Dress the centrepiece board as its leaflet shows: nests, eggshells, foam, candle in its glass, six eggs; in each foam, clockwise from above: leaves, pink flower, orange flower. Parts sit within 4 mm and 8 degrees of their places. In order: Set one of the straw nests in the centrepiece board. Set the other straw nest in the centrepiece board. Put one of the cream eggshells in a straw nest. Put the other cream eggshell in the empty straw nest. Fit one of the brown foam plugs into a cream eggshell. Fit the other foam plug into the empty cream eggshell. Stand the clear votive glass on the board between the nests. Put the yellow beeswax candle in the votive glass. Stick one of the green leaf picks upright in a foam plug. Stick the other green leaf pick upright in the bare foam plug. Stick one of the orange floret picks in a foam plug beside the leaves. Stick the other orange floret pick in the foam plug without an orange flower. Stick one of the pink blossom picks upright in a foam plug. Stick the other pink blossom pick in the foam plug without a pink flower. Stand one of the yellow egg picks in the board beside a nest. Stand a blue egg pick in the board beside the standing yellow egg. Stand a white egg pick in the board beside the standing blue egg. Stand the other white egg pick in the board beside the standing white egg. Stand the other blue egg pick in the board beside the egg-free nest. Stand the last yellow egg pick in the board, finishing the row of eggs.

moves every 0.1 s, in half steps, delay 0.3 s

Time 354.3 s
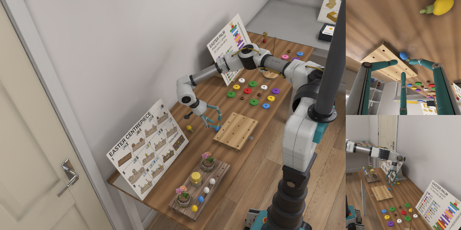C545 R526828562551585512511480597039t500474699i522513700m477513699e569729569

R499544494
R508538497500496502500e495512495
R512530500e502510500
R512520500
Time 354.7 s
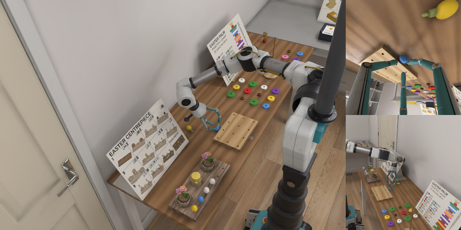C545 R525835561551585513509480598039t500474699i522513700m477513699e568733567

R510514500
R508508499
hold
hold
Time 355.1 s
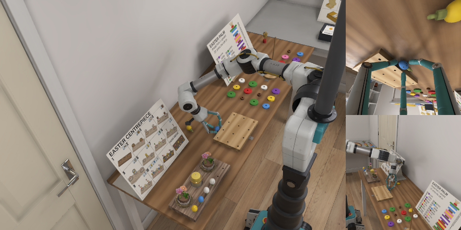C545 R527839562550586513508480598039t500474699i522513700m477513699e568735567

Rt500503500i498498500m502499500
Rt500505500i496497500m504498500
hold
Rt500505500i496497500m504498500
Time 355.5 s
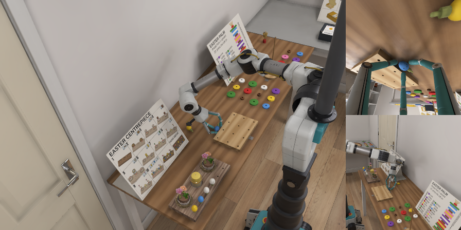C545 R527840562550586513508480598036t500476699i520512699m478513699e568735567

Rt500505500i496498500m504498500
Rt500505500i496498500m504498500
Rt500501500i499499500m501499500
Rt500504499i494496498m506496498
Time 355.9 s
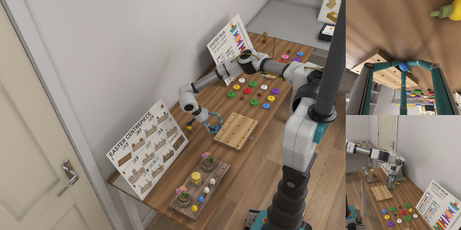C545 R528840562550586513508480598027t500481700i516509700m482511699e568735567

Rt500507497i489494496m511493496
hold
Rt500508497i489494496m512494496
hold
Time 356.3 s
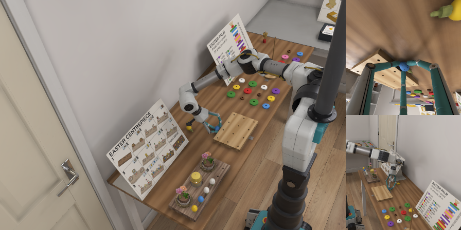C545 R528840562550586513508480598024t500483699i515508699m483510699e568735567

Ri489494496
hold
hold
R499486496
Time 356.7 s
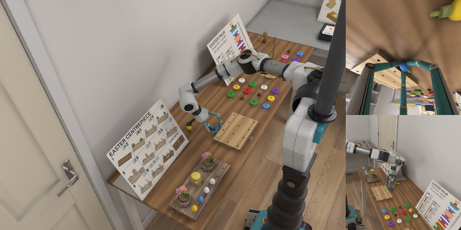C545 R528840562550586513508480598023t500483699i515509699m483510699e568735567

R497474496
R497458496
R500450498
R502448498
R500450498
R502458498
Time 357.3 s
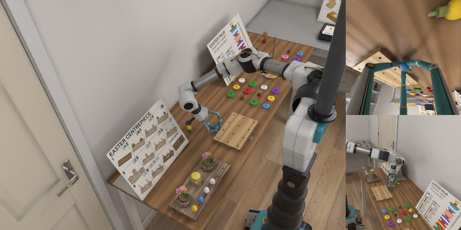C545 R527834562550586513508480598023t500483699i515509699m483510699e569732569

R500468498
R502480498502500498500
hold
Rt500507499i488495496m512494496
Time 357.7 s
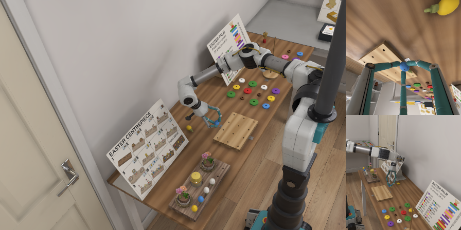C545 R527827562549586513508480598023t500483699i515509699m483510699e571727571

R499498496500500500500
hold
B500499500
B500491500
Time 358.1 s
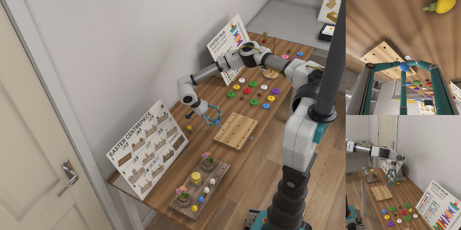C545 R527826562550585514508480598023t500483699i515509699m483510699e570727570

B500478500
Rm513495496 B500463501
B501451501
B501443501
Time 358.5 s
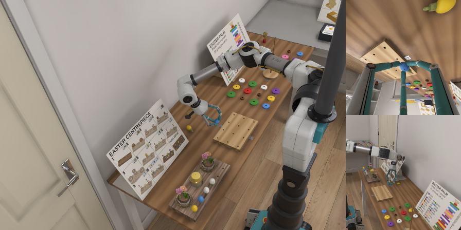C545 R528826563551585514507479598023t500484699i515509699m483510699e573727574

B501443500
B500448500
B500457501
B500470501
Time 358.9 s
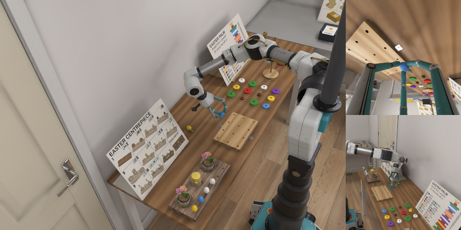C545 R540826581550585514507480598023t500484699i515509699m483510699e586727593

B500485500
hold
hold
hold
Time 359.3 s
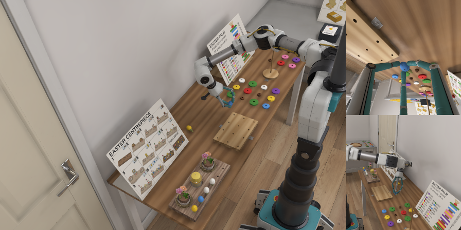C545 R551827597550586513507481598023t500484699i515509699m483511699e592727604

hold
hold
hold
hold
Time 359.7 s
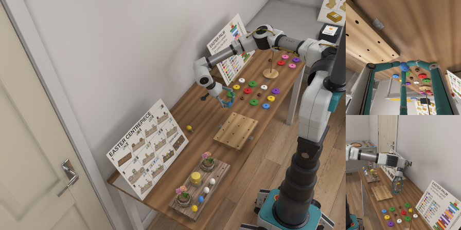C545 R549826594550585514507479598023t500484699i515509699m483510699e592727603

hold
hold
hold
R496494478501502504500 B500500500
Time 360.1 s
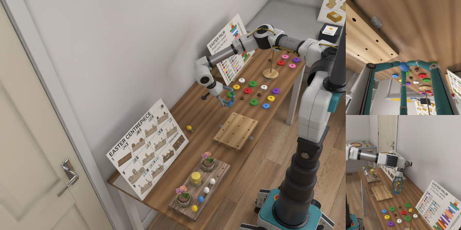C545 R550826596550585514507480598023t500484699i515509699m483511699e593727604

R492492457497504509500
R487488427495508519500
R485486405495510527500
R483482391492516536500
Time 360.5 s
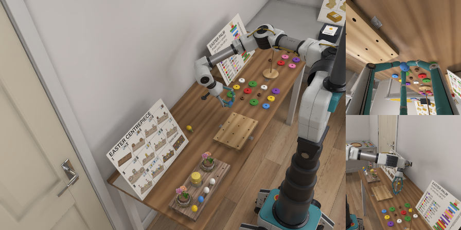C545 R549826592548587513509480598023t500484699i515509699m483511699e593727605

R484482385489518543500
R484482385484522547500
R486484389482524550500
R485484393481526552500
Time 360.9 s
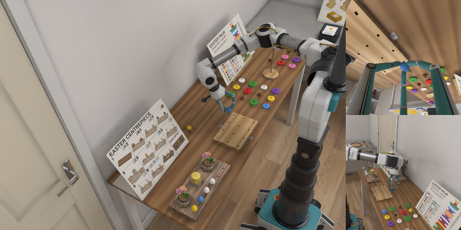C545 R545824574531595506520487597023t500484699i515509699m483511699e598726608

R486486395479526552500
R488488395475526553500
R488490397473526554500
R488490397469526552500
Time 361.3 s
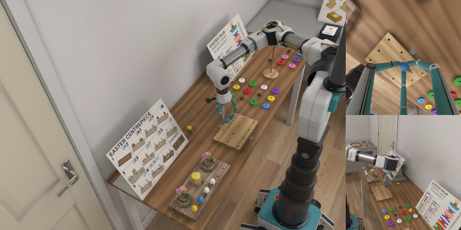C545 R541822557503600495534504594023t500484699i515509699m483511699e608728612

R488492397469524552500e558546506
R488494395466522551500
R486494395464522551500
R485496393462520549500
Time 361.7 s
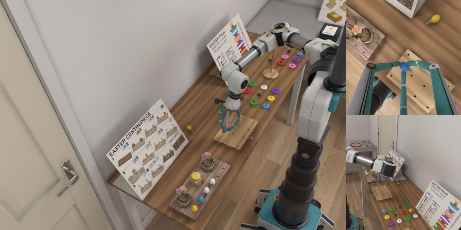C545 R536820538469593481543532585023t500484699i515509699m483511699e619736614

R486498395464518547500
R488498407470516538500
R488498423475512531500e536586461
R489496435480508524500e535578459
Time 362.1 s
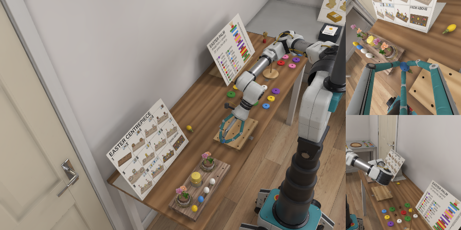C545 R531818516437570467537565567023t500484699i515509699m483511699e627752611

R487498437481506522500t500506498i488496496m513495496e559598441
R489502439483506519500e586622414
R489504439483506519500e603630391
R490506441485506519500e601618381
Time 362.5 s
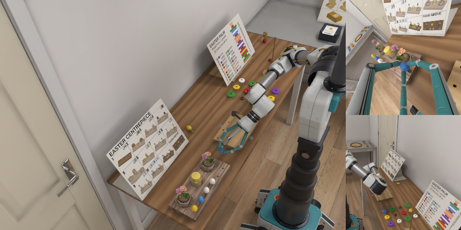C545 R528817504426556463530578555023t500484699i515509699m483511699e634769602

R487506439485506519500e590600375
R486518433485506519500e578586368
R488530429485506517500e566570369
R490540445490504512500e549548400
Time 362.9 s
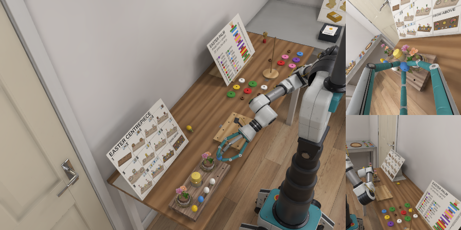C545 R525817493419543460523586546023t500484699i515510699m483511699e649790582

R495540470e532524440
R498528490e518510475
hold
hold
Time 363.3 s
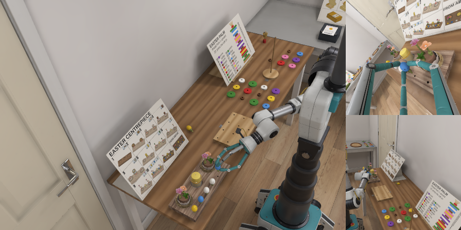C545 R523822482415533459516591539023t500484699i515510699m483511699e658800563

hold
R500500498
hold
hold
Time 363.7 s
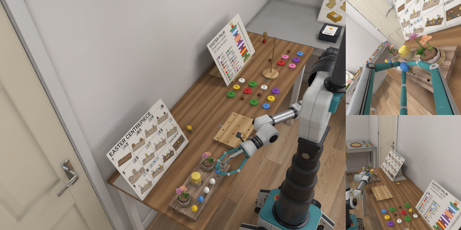C545 R523824482414532459516591538023t500484699i515510699m483511699e659801561

hold
R507502503498500502500
R510504508497500505500
R507508505e517496503
R500508498e510502490
R494508491e505506483
R495508493t500504499m513496496e502504487
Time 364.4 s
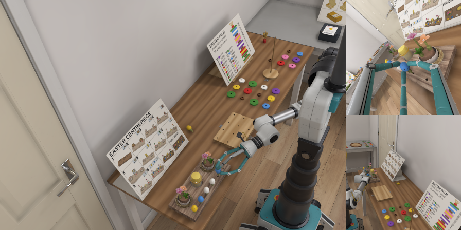C545 R524825483414530459514592537023t500484699i515510699m483511699e661800563

R497510494e505502491
R500510498e507502493
R502510498
R502510498
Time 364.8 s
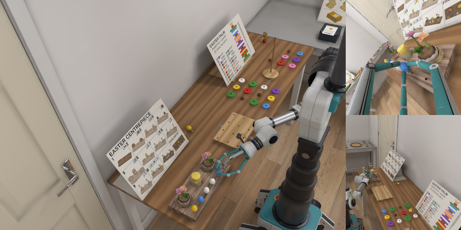C545 R523827483414530459514592537023t500484699i515510699m484511699e661801560

R502508498e505500495
R500508498e507500493
Re505500495
R500502498
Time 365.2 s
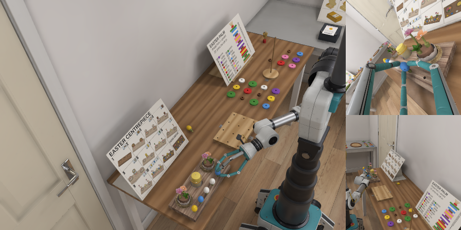C545 R523829483414530459514592537023t500484699i515510699m484511699e662801558

hold
hold
hold
Rt500502499i494498498m507497498
Rt500499500i500500501m500500501
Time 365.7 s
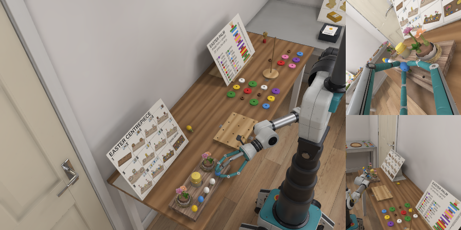C545 R523830483414530459514592537023t500484699i515510699m484511699e662802557

Ri501500500m499501500
Rt500498500i501501500m499501500
Rt500498500i501501499m499501499
Rt500497500i502502500m498502500
Rt500491500i507504500m493504500
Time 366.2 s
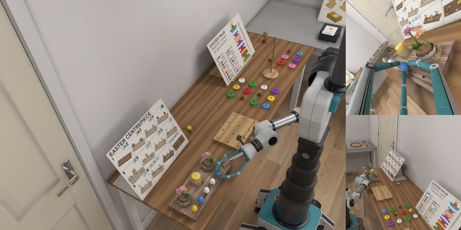C545 R523830483414530459514592537027t500482699i517510700m482512700e662802557

Rt500491500i507504500m493503500
Rm496501500
Ri503501500
R506496497t500499500m500499500
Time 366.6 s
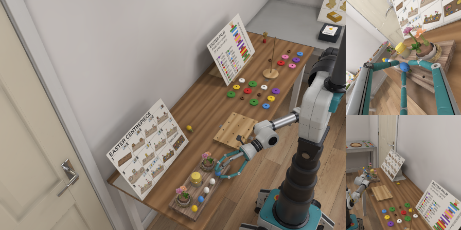C545 R523830483414530459514592537043t500473699i523514700m475515700e662802557

R516492499
R529484501e536494496
R537478502e549492489
R537472502e551492487
R531474503e543492490
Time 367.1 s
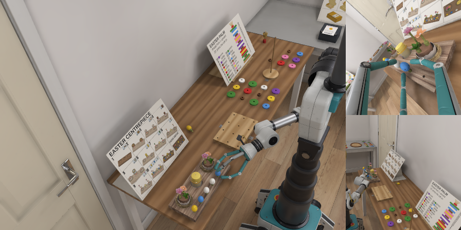C545 R525829483414530459514592537045t500471699i525515700m475514699e665801557

R521482502e530494495
hold
hold
R500498498
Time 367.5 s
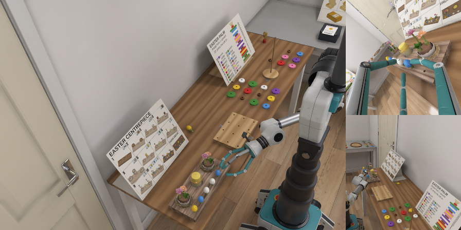C545 R530825484414530459514592537045t500471699i525515700m475514699e673800555

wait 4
R497486507498500498500t500501500i499499500m502499500
R491476518497502496500t500505499i493496498m507496498
R478472547490502488500t500502500i498499500m502499500
R466478571484504478500t500502500i497498500m503498500
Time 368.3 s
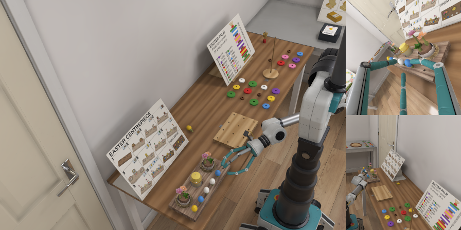C545 R531824484414530459514592537045t500471699i525515700m475514699e673800555

R456484595476508466500t500506499i493496499m507496499
R453488602470510457500t500500501i501500500m499501500e449490554
R453488602465514451500e439492547
R452490598462516448500t500496501i505503501e432492542
